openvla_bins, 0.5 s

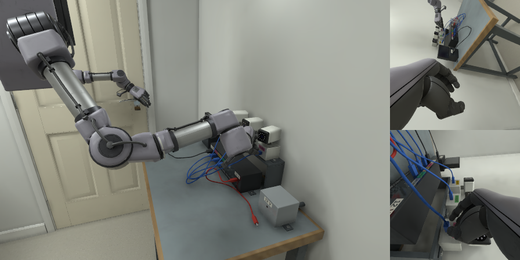R 221 74 774, 72 45 53, -23 -57 79, 3, tips 15 35 124, 22 62 127, 5 43 120, -12 44 56, -28 40 51. L -325 -168 1399, 51 65 57, -64 -16 75, 29, tips 15 -25 124, 22 -69 125, 5 -69 125, -11 -40 66, -27 -38 59. Base. Camera 514, 0 -93 -37

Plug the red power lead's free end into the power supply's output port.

77 127 104 137 157 164 58 128 123 128 128 130 127 128 144 132 128 127 134 128 127 133 128 128 128 128 128 128 78 128 128 128 128 128 128 128 128 128 128 128 128 128 128 128 128 128 128
